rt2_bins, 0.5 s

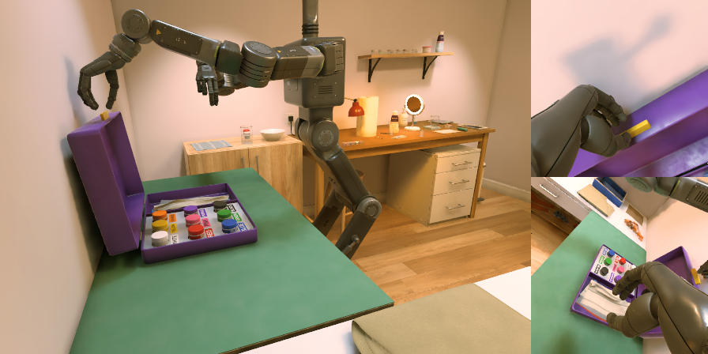R 394 50 352, 0 5 -100, 0 100 5, 28, tips 15 25 124, 23 69 125, 6 69 125, -10 40 66, -22 39 60. L 703 347 385, 11 -9 -99, -99 -10 -10, 17, tips 15 -31 125, 21 -63 125, 4 -62 126, -12 -64 122, -28 -65 109. Base. Camera 457 1278 440, -19 -93 -31, -98 21 -4

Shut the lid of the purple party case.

0 128 128 128 128 128 128 180 128 128 128 128 128 128 128 128 128 128 128 128 128 128 128 127 127 114 128 128 128 226 128 127 128 128 129 128 127 128 128 128 129 128 128 128 128 128 128 128
